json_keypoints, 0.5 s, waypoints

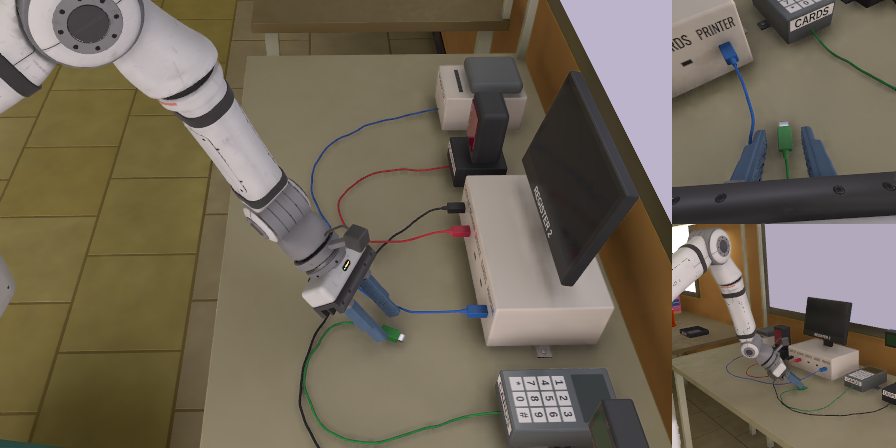R 655 239 30, 68 -21 -70, -31 -95 0, 36. Camera 657 -320 814, -9 68 -73, 99 13 0
{"arm": {"points": [573.4, 264.4, 114.1, 663.2, 265.2, 29.7, 646.2, 212.2, 29.5]}}

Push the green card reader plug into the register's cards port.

{"arm": {"points": [577.0, 264.1, 101.4, 666.8, 263.2, 17.0, 648.9, 210.5, 16.8]}}
